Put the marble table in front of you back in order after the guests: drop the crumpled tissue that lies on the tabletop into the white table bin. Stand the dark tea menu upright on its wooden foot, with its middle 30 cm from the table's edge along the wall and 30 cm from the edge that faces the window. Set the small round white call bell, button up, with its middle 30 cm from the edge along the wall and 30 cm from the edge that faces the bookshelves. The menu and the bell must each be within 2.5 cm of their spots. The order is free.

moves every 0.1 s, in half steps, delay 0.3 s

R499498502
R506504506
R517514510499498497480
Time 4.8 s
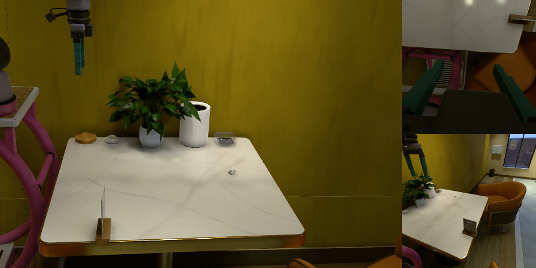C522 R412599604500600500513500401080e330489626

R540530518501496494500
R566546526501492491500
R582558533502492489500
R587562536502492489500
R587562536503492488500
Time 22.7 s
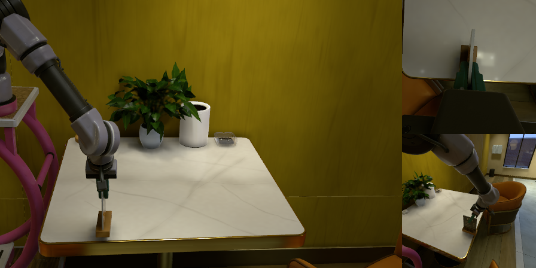C522 R441675545494590542599500513004e379551545

hold
hold
R497496501
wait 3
R505496515
R516494532
R532494560
R544494580
R553494597
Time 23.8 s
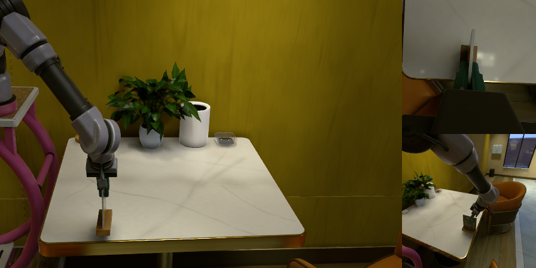C522 R442675548494590542599500513004e380550546

R553494600
R553496600e550494545
R551496601500498500500
R550498602
R551500601
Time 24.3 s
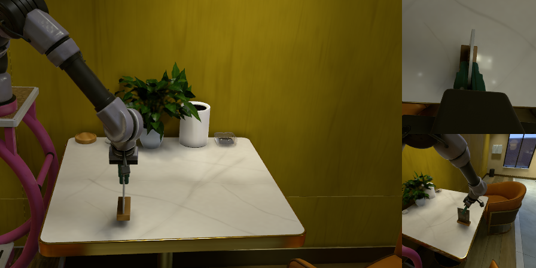C522 R454674569494590542599500513004e388548553

R550500602
R550500602
R547500603
R548500601
R548496601501498498500
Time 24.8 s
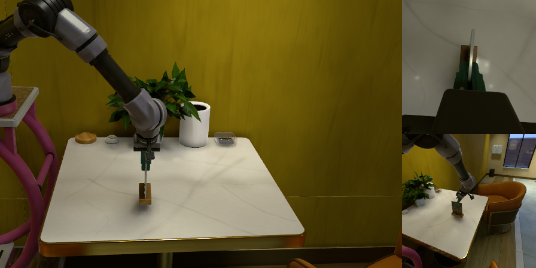C522 R468675597493590542599501514004e403549568

R548494601
R550494602
R550496602
R550494602
R551494601
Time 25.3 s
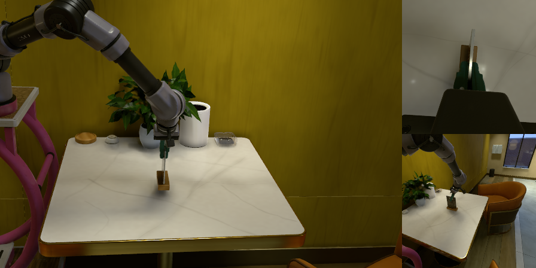C522 R480675620493590542599500515004e412552579

R551496601
R551500601
R551502601
R549506600
R544510588
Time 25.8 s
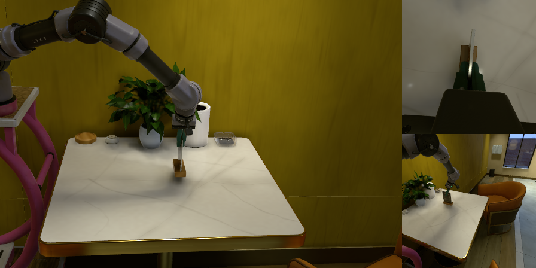C522 R493675646493590542599500515004e422557596

R536514574498498499500
R524516551
R513518533
R508516514
R502516508501500498536
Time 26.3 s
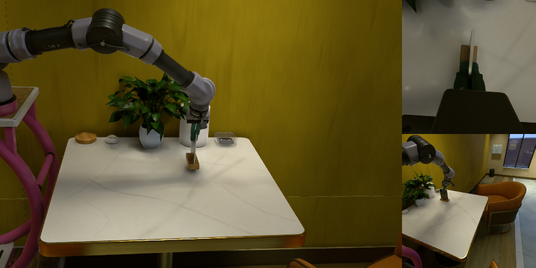C522 R505678668493591542599501516004e430568613

hold
R497500501
hold
hold
hold
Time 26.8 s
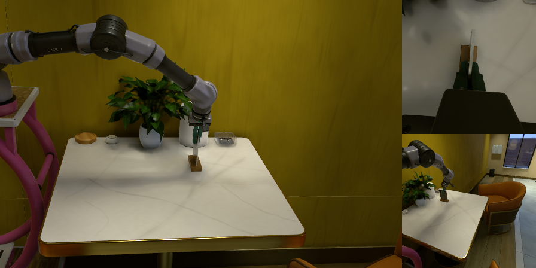C522 R506682672494591542599500516004e432574617

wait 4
R498498499
hold
hold
hold
R500484496
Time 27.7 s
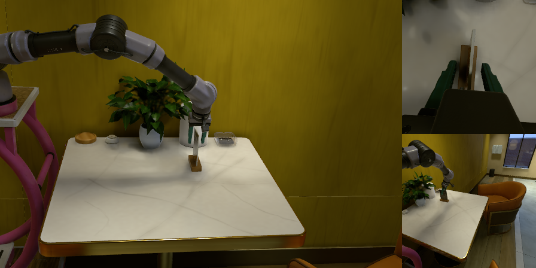C522 R506683671494591542599500516040e432574617

R500468488
R495438476502504501500
R486418469502508501540
R461414468504516500500
R432430477509524501500
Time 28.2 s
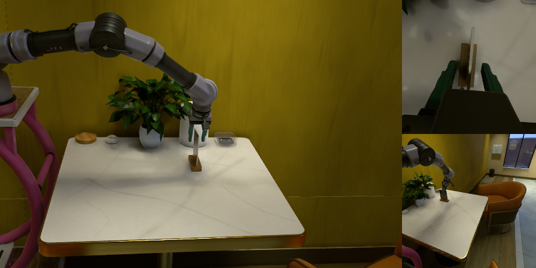C522 R506679669494591542599500516040e432572616

R408464488511532502500
R396498500511534502500
R392524512512532500500
R394536513510532499500
R395544514510530499500
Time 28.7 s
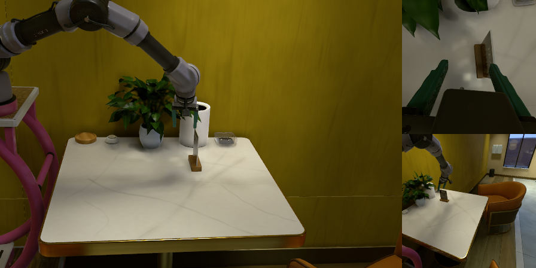C522 R489664664504587549600500492080e419546601

R398544517508528498500
R401548519508528498500
R403548525509528496500
R405548529509530496500
R405546533507530495500e514584448
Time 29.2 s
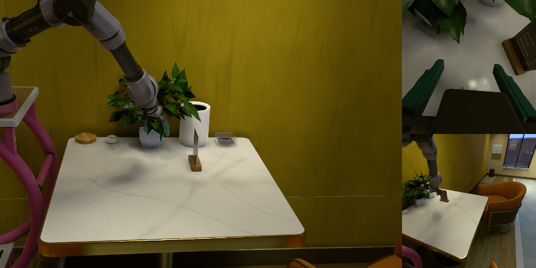C522 R465674667518583553595500468080e414544590

R407544541507532495500e524602458
R409542547507532495500e531620474
R414536554506534494500e539630500
R416532562506534494500e545644526
R421528570504534493500e549652558
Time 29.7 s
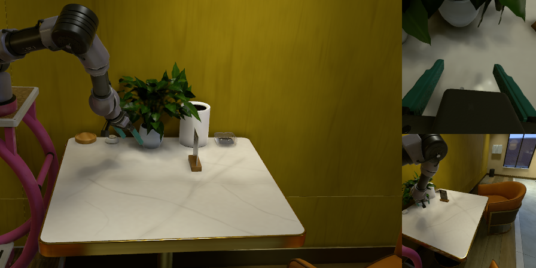C522 R439688676536578551581501442080e418568577

R427522575504534493500e547658587
R433516584504536493500e539660612
R437508589504536493500e526658631
R445502591502534492500
R455496587500532493500e509586664
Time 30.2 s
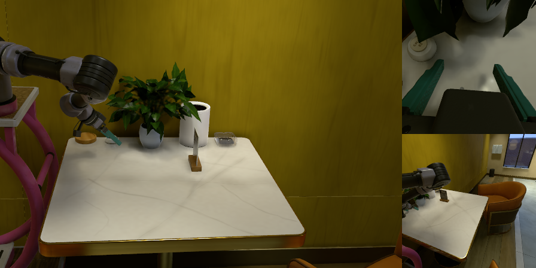C522 R421694692552574542562501422080e427598587

R466494571500524496500e510524651
R480492551500516496500e510486614
R493494524e506482559
Re501490522
hold
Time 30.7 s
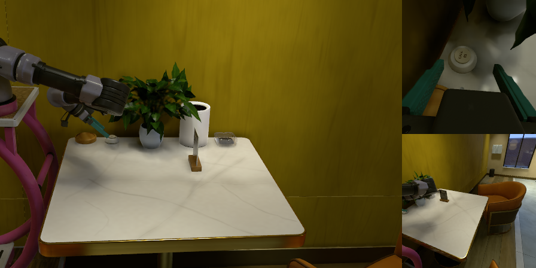C522 R409695712564571528540500408080e432625624

hold
hold
hold
hold
R501498498
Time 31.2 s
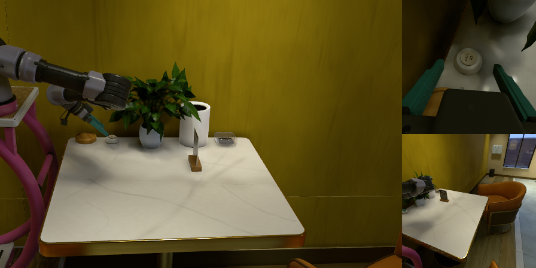C522 R408695715565571527539500408080e432623631

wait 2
R498498499
R500502500
R509512505
R517524510
R526536515e497510498
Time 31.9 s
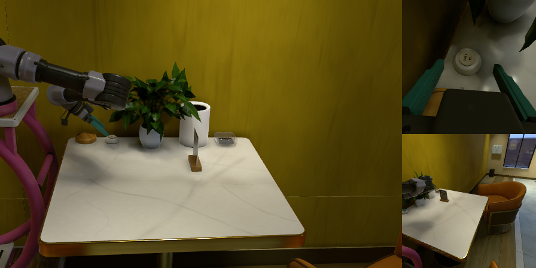C522 R409695714565571527538500408080e432623631

R529542514e497514498
R524534511
R514522508
R509516505
R507514504
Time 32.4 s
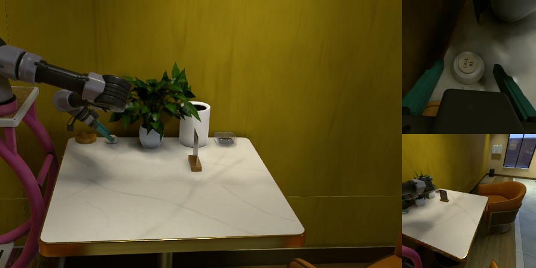C522 R415703717565571527538500408080e432624631

hold
hold
R500502500500500500473
hold
hold
hold
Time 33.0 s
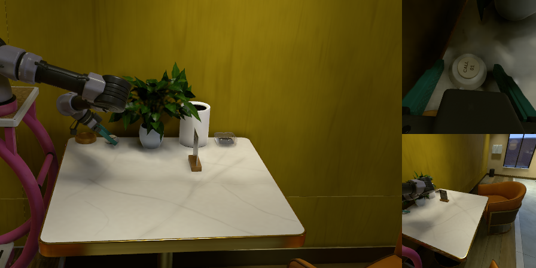C522 R417706718565571527539500408080e432625631

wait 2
R500498500
R497490501500500500490
R494476499e501496494
R486462496
R483460493
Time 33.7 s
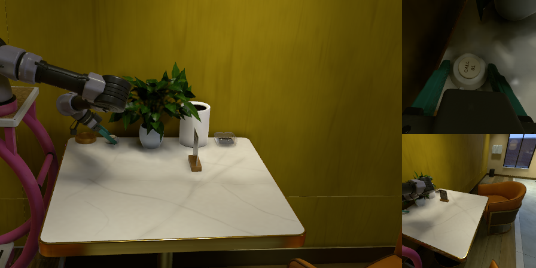C522 R417706718565571527538500408060e432624631

R482466494
R487478495
hold
hold
hold
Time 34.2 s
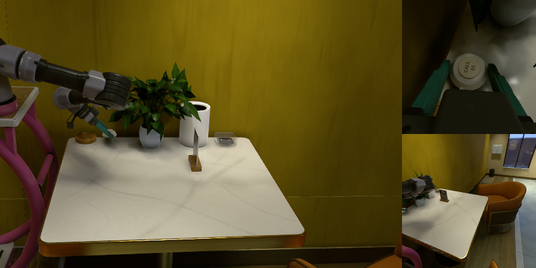C522 R413698717565571527539500408060e433622631

hold
hold
R496498502
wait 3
R505498487e500500479
R512498470500498500500e502492460
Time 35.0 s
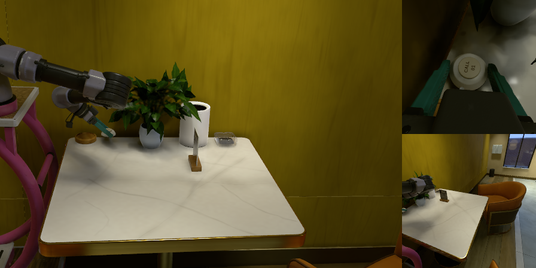C522 R413698717565571527538500408060e433622631

R523500444500496500500e504474429
R533500422500494500500e503458407
R539502407500494500500e497446390
R544504403500492500500e491438387
R549504406e486434393
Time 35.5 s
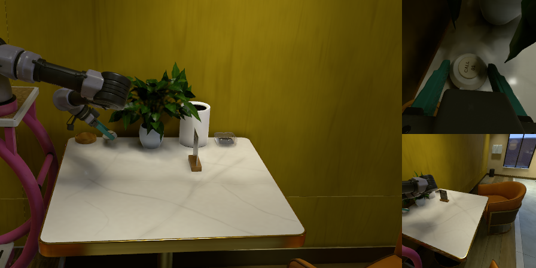C522 R417698709565571528540500408060e433620624

R558502411e481430404
R565498415e477428415
R572494419500502500500e473426422
R575494421500504500500e471434430
R573498425500504500500e470446439
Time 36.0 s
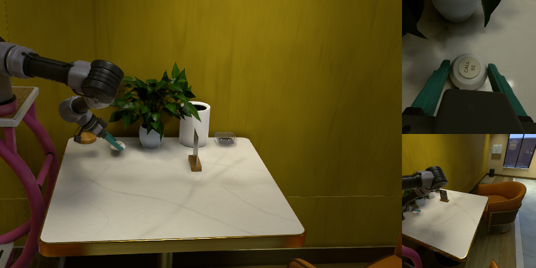C522 R430699685564571531544500410060e431604597

R563508435500504500500e477466452
R551518448e482486467
R533522466498502499500e490504481
R518522480
R507520492
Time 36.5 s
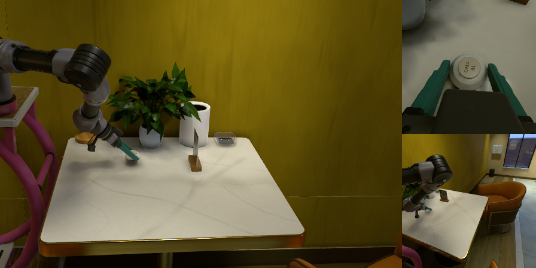C522 R449701665564571530541501409060e423589578

R502516497500500500520
R497508501
hold
R499498502
hold
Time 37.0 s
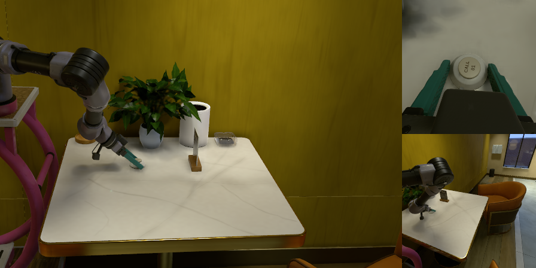C522 R452706662565571529541500409068e422592576

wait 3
R494486499
R489472496
R481448489499500502500
R474430481498500503500e480426482
R470416471497500505500e471404479
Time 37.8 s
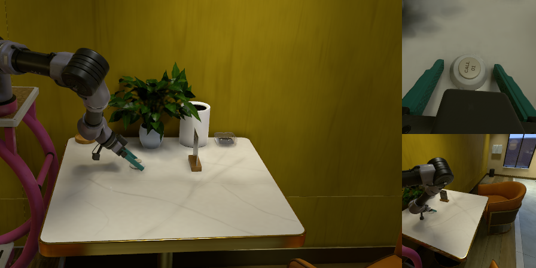C522 R452706662565571529541500409080e422591577

R469412466498500508500e462386483
R471412462497500510500e455374490
R474420462495500509500e449378496
R480440470496500507500e456406500
R488460481497500505500e469438501
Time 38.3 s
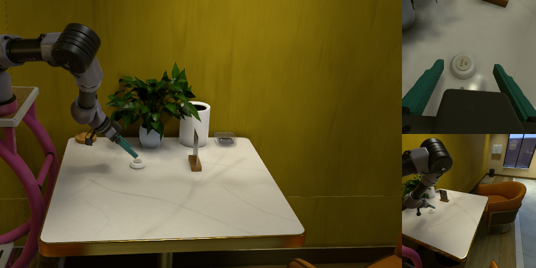C522 R446688656562573528541500409080e417571573

R493480492e483470502
hold
hold
hold
hold
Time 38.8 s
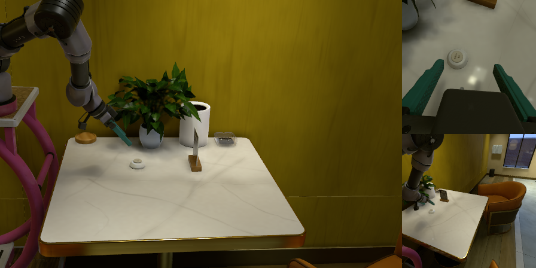C522 R442675649558578526541500409080e407550572

hold
hold
hold
hold
hold
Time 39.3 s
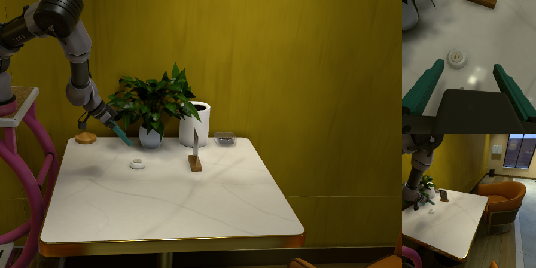C522 R442675649558578526541500409080e407550572

hold
hold
hold
hold
hold
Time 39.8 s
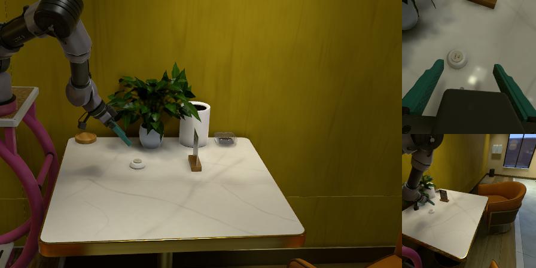C522 R442675649558578526541500409080e407550572

done
